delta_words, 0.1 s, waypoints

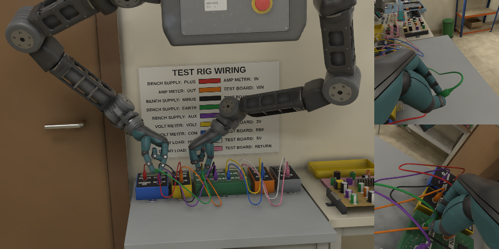R 25 533 1606, -2 100 -6, -100 -2 -1, 0, tips 14 36 125, 16 53 126, 6 44 66, -10 42 59. L -109 471 1456, 3 87 -50, -100 1 -5, 0, tips 16 -36 124, 17 -57 125, 6 -45 63, -10 -43 55. Base. Camera 610, -1 23 97, 100 4 0

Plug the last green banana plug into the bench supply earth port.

R right 4 down 14 near 4 tipright 1t501510497i502490497m500500500r500501499 L right 1 tipaway 0t500490496i501509496m500500501r500501501 B500500500
